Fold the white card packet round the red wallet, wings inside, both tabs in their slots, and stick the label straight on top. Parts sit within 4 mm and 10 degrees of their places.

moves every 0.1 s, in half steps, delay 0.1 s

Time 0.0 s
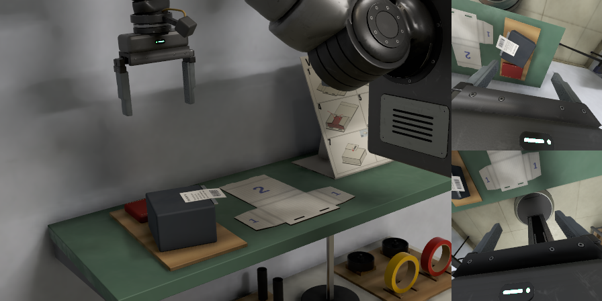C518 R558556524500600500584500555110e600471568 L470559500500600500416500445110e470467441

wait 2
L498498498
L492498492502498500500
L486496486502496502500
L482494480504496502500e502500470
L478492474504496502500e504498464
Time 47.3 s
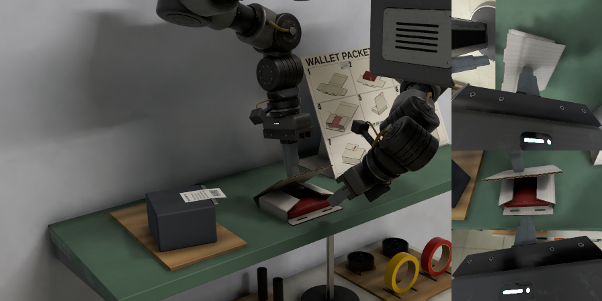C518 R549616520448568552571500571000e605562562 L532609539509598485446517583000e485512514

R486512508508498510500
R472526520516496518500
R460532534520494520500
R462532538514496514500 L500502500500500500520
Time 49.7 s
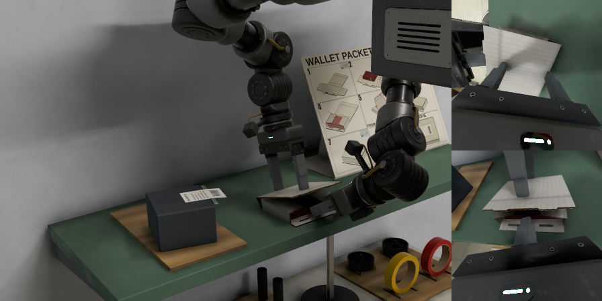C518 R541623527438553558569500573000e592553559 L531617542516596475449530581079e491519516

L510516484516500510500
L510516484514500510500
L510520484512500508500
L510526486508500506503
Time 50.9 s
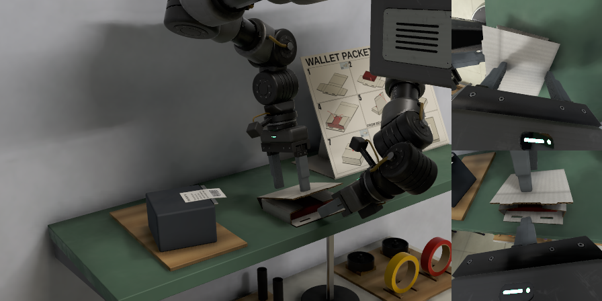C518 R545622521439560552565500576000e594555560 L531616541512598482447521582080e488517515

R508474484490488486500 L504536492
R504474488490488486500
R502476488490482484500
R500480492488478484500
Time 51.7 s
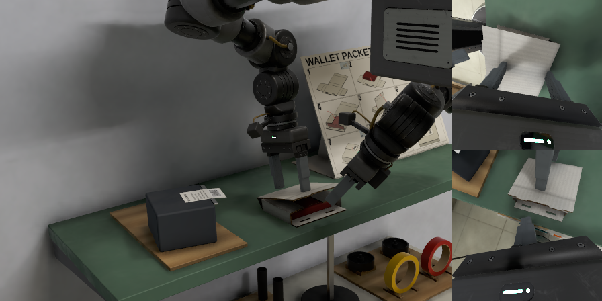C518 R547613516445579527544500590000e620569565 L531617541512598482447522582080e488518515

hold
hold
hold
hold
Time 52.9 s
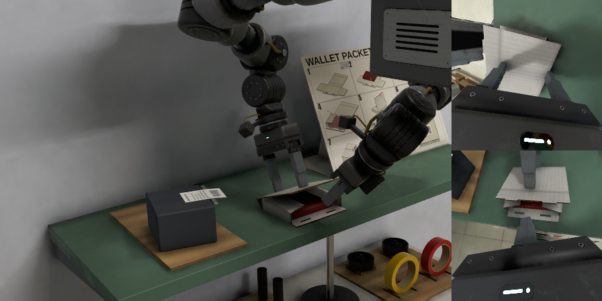C518 R546615520450574544566500575000e612566563 L530617543523591465451542576080e496520519

R500506508502514504500 L498510502492498494500
hold
hold
R498502500500500498500 L500510498500500502500
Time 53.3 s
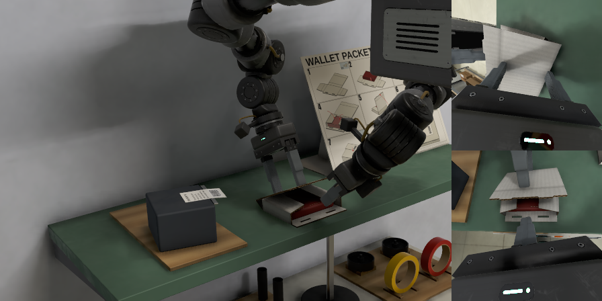C518 R546616521451573548570500571000e610566562 L530617543526589462452546574080e498520521

hold
R500502502
hold
hold
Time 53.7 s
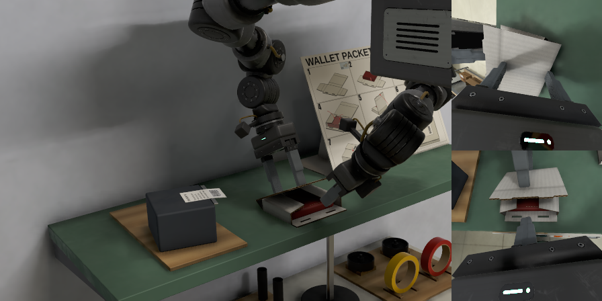C518 R545616521452573548570500571000e611566562 L530617543525589461452546575080e498520521

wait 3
R488506514
R478510528 L502512496
R472510540
R474510540
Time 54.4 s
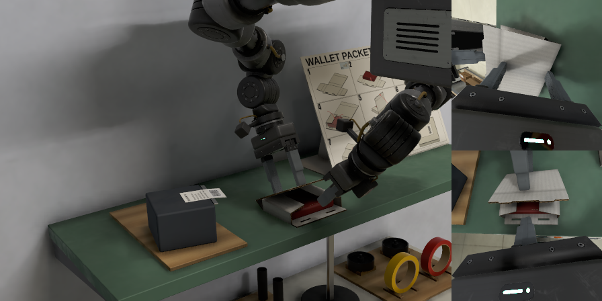C518 R543617524452573548571500571000e611566563 L530617543525589462452546575080e498520521

R478508536
R482508528
R488508518
R492512510
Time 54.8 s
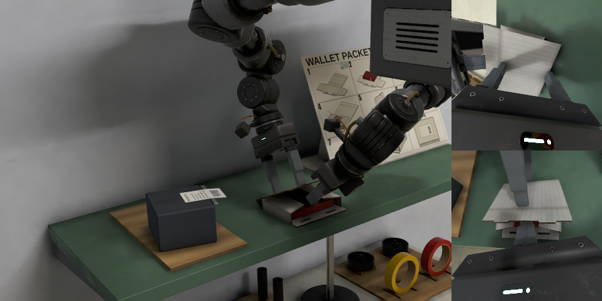C518 R539619531452573548570500571000e613565565 L530617543525589462452546574080e498520521

R498512504
R500512500
hold
R502514496
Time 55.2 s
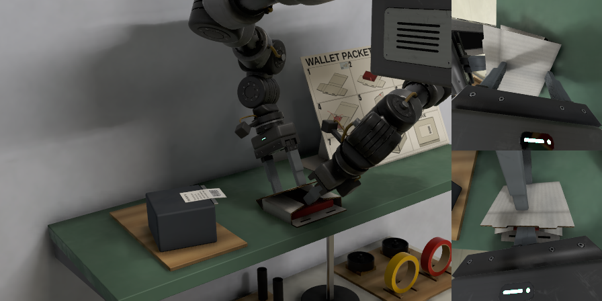C518 R538619532451573549571500571000e612564565 L530617543525589462452546575080e498520521

R504512494
R506512490
R508514488
R506514492498500498500
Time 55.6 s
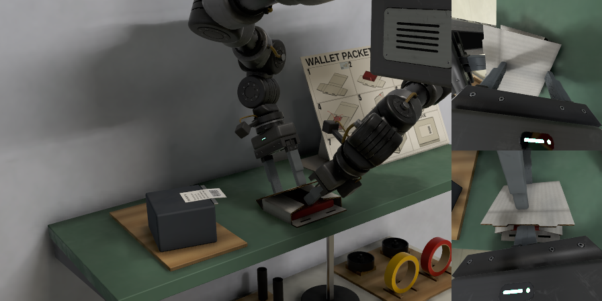C518 R539619531451572549571500571000e611564565 L530617543525589462452546575080e498520521

R504514494
R504512494
R504508494
R504502494
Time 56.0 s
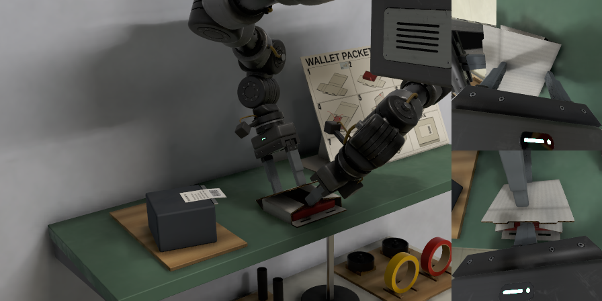C518 R539619530451572549571500570000e611564565 L530617543525589462452546575080e498520521

R506498494
R508494490
R514492476506498506500
R522496464512496512500
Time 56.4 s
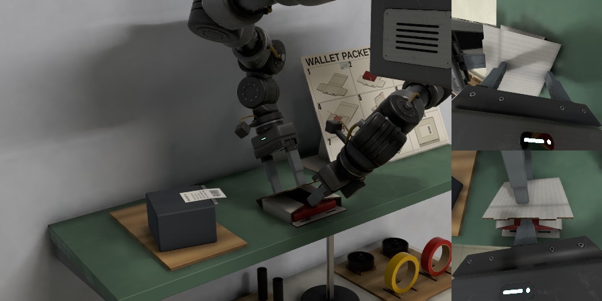C518 R540619529451573548571500571000e612565564 L530617543525589462452546574080e498520521

R524502460516494516500
R520508468514496514500
R512506482508498510500
R504502494
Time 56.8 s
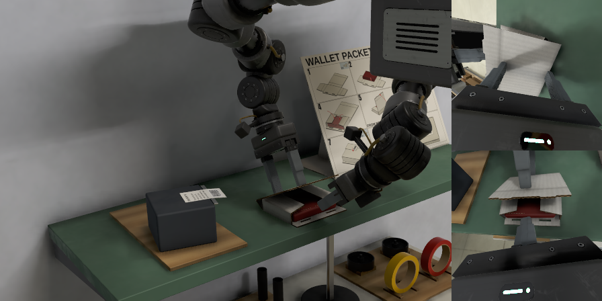C518 R544619522443563553568500573000e599558562 L530617543525589462452546574080e498520521

R500500500500500500500
hold
R500502500
R494500506496502494500
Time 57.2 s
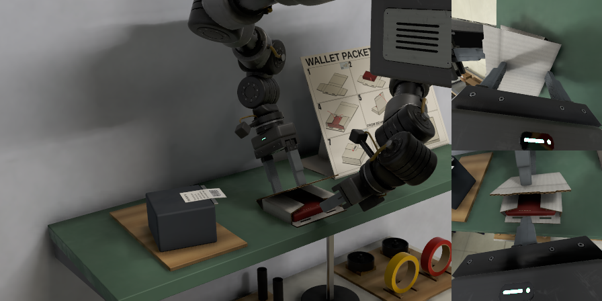C518 R545619521442561554568500573000e598557561 L530617543525589461452546574080e498520521

R484494520488506486500
R476494536484506484500
R474498544484504486500
R476504538490500490500
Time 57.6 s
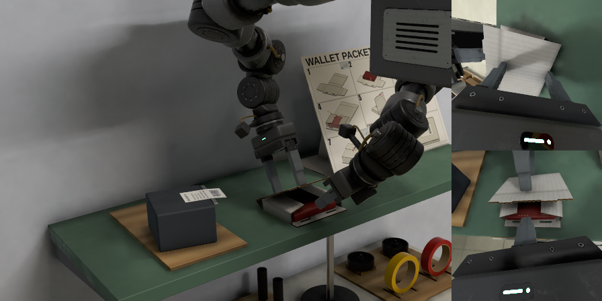C518 R542618525448569551570500571000e606562563 L530617543525589462452546574080e498520521

R482506528
R490508516
R494514506
R498514502
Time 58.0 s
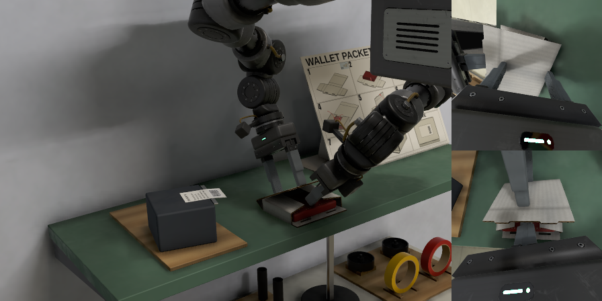C518 R539619530452573548570500571000e612565565 L530617543525589462452546574080e498520521

R502514502
R504514504
R506512506
hold
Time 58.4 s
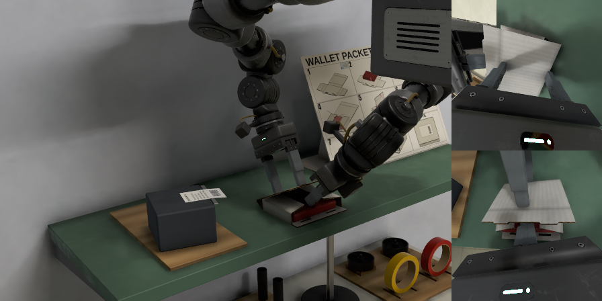C518 R539619530451572548570500571000e611564565 L530617543525589462452546575080e498520521

R508512506
R506510506
R504506506
R504500502
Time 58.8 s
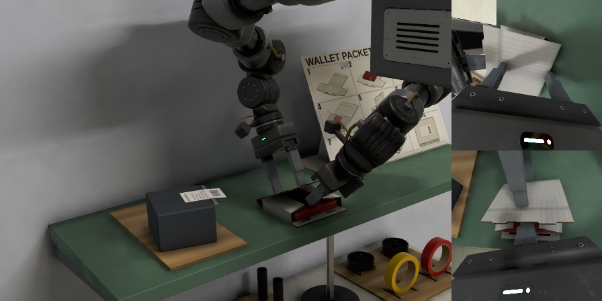C518 R539619531450572548570501571000e612564566 L530617543525589462452546575080e498520521

R506494496
R510492480502500502500
R518494462508498508500
R524500452512496512500
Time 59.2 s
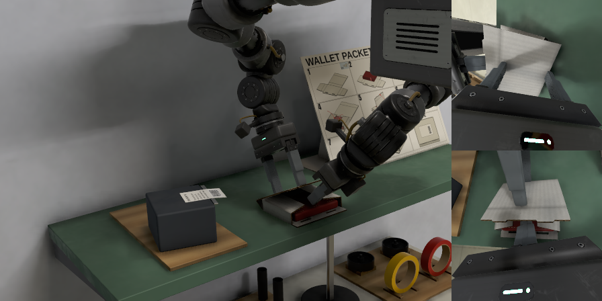C518 R541618530451572548570500571000e612564565 L530617543525589461452546574080e498520521

R522504458514494514500
R516504474510496512500
R508504488506498506500
hold
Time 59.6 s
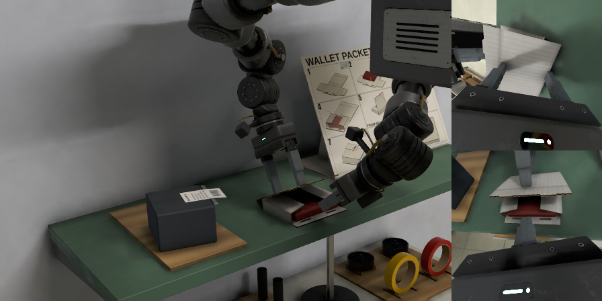C518 R545618521443563552568500574000e599557562 L530617543525589462452546574080e498520521

R500502500
hold
R498502502500500500500
R494508506506500506500
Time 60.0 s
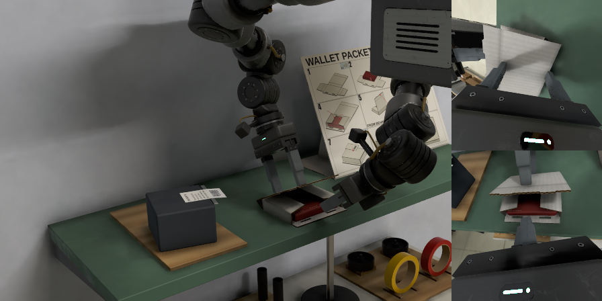C518 R545619521443563553568500574000e598557562 L530617543525589461452546574080e498520521

R490514512512500512500e468484482
R488518518512500512500e472488482
R488520518506502508500e486494488
R492522512e494500492
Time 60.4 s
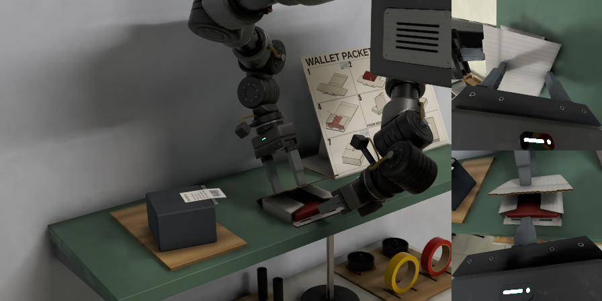C518 R543621524439555557568500573000e593555559 L530617543525589462452546574080e498520521

R496522506e498504492
R500514502500500500500e500504496 L500508498506500504500
R502512502 L500504500512500508500
L500502498518500512500
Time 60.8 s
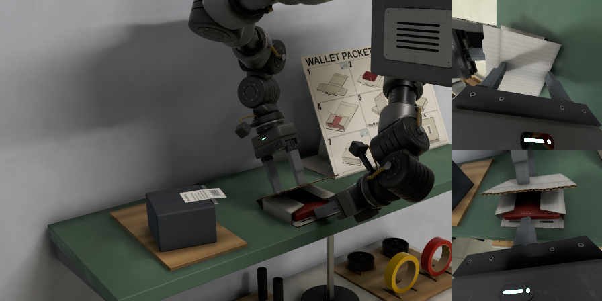C518 R543623525438553558568501573000e593555558 L530617543524590463451544575080e496520520

L500504498522500514500
L502510496524500516500
L502516496524500516500
L504526494
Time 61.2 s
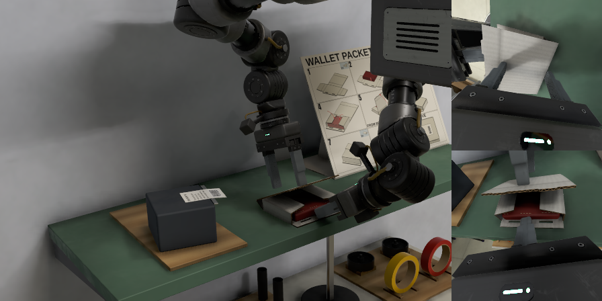C518 R543623525438553558568501573000e592555558 L530615543517595474448531580080e491518517

L504534492
hold
L504534494504500502500
hold
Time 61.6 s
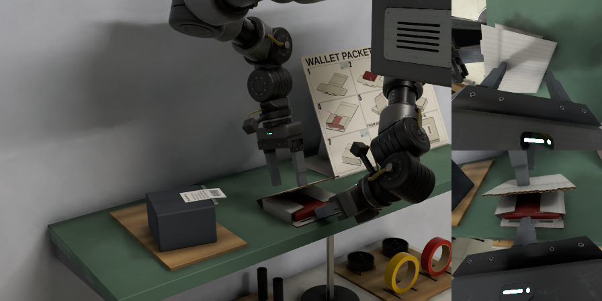C518 R543623525438553558569500573000e592555558 L530615543515596478447527581080e490517516

hold
L504532494
L502524496506500504500
L500512498504500502500
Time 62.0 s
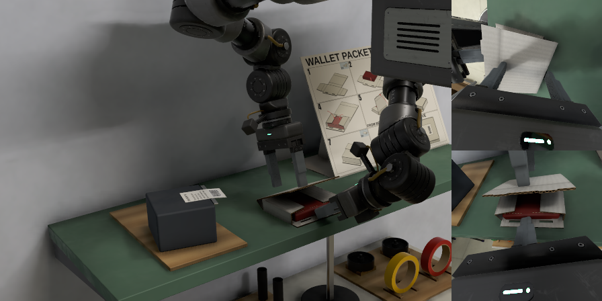C518 R543623524438553558568500573000e592555558 L530616543516596477448528580080e490518516

L498506500498500500500
L498504502494500498500
L496506504488500494500
L494512508484500490500
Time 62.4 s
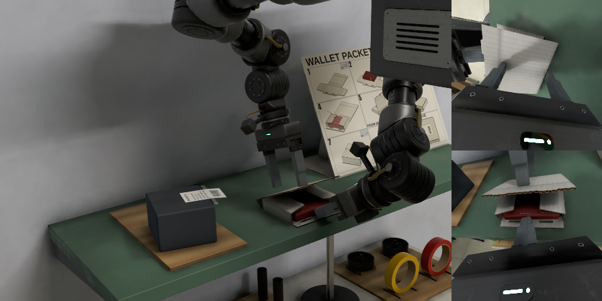C518 R543623525438553558568501573000e592555558 L530616543518594472449533579080e493519518

L494516510482500488500
L494518508480500486500
L498512504482500488500
L502506498488500492500
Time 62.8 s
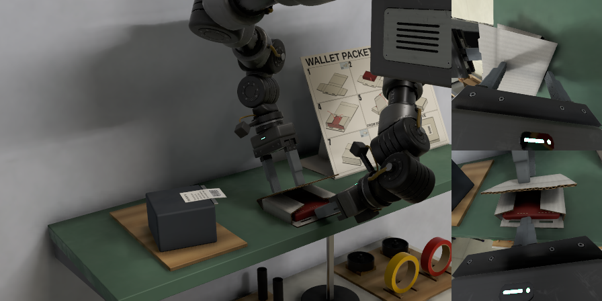C518 R543623525438553558568500573000e592555558 L529617544525589461452546574081e500521521

L504502496494500496500
L504500492
L504500490500500502500
L506498490506500504500e466486488
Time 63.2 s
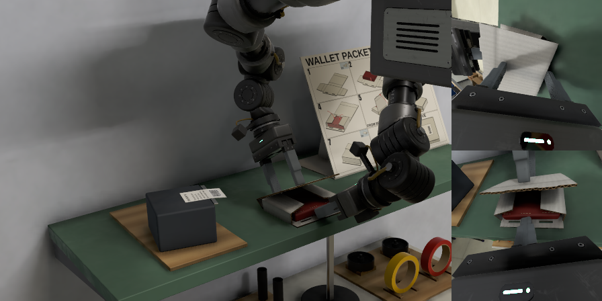C518 R543623525438553558568501573000e592555558 L530618543529585456454553571080e505523524

L506498488510500508500e456482484
L508498486516500510500
L508502486518500512500
L510504486520500512500
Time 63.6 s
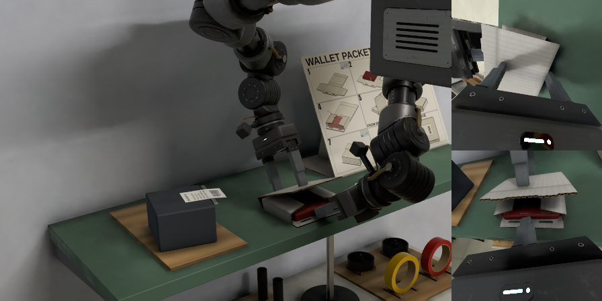C518 R543623525438553558568501573000e592555558 L531617542525589462451546574081e497520520

L510504484520500512500
L510506484520500512500
L510508484518500512500
L510508484516502510500
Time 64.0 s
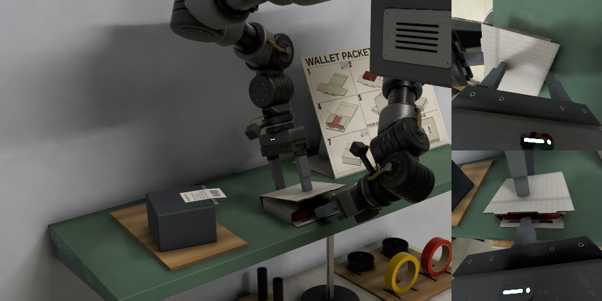C518 R543623525438553558568501573000e592555558 L532618540515596477447527580081e489519515

L510510486512502508500
L508510488508500504500
L504512492504500502500
L502516496
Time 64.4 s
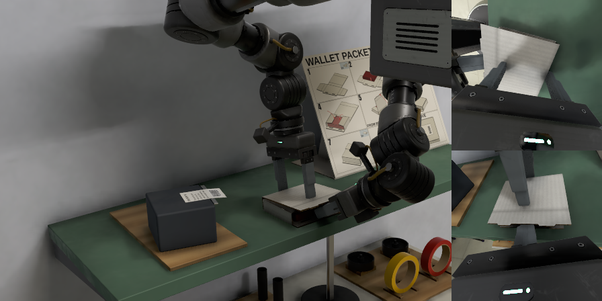C518 R543623525438553558568501573000e592555558 L533619538509599486446517583081e487520514

L502516496
hold
hold
hold
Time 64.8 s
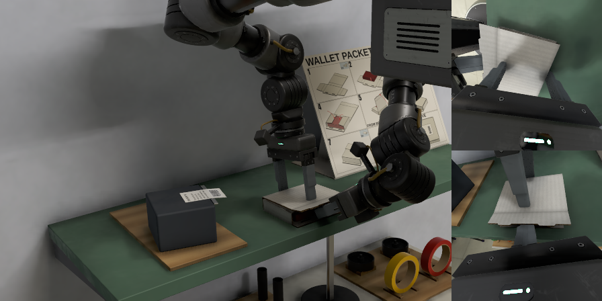C518 R543623524438553558568501573000e592555558 L533619538509599486446516583081e488520514

R500504502
R504496496498498494500 L500512498
R516492474494494490500
R530486452488488486500
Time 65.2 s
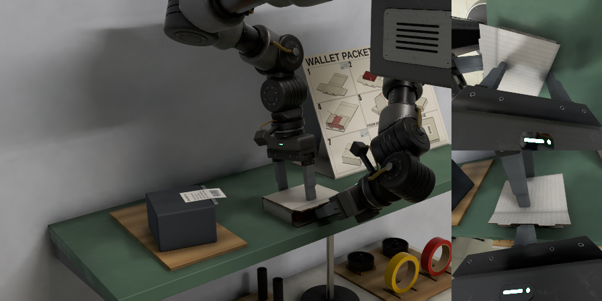C518 R543623524438554557568500573000e593555558 L533620538510598486446517583081e488520514

R528480452486486486500
R518476468488486486500
R510476482490488486500
R506476486490486486500 L500504500
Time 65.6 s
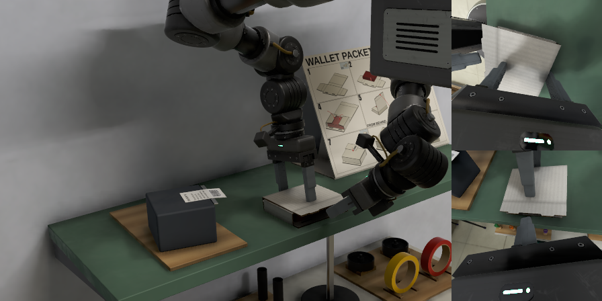C518 R548619516440565546561500579000e600559562 L534620538510598485446518583080e488521514

R504478488490482484500
R502480492490478482500
R500482494490476482500
R500482496490476486500
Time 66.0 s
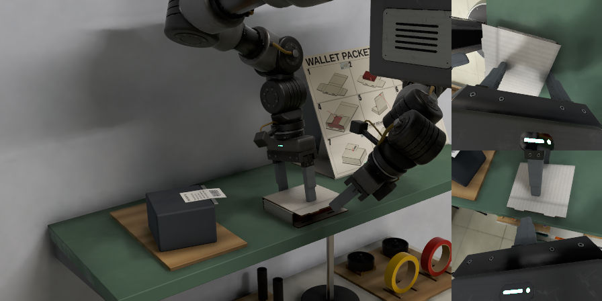C518 R548615514442573536552499585000e609563565 L534620538510598485447518583080e488521514

R500488498494484492500
hold
R498498500500498500500
R498500500
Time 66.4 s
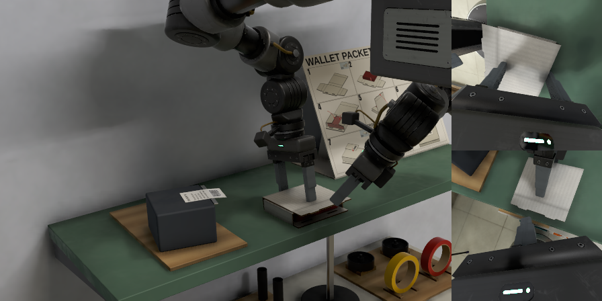C518 R549613513444579526542500591000e622571564 L534620538510598485447518583080e488521514

hold
hold
hold
R494504508
R490508516 L500506500
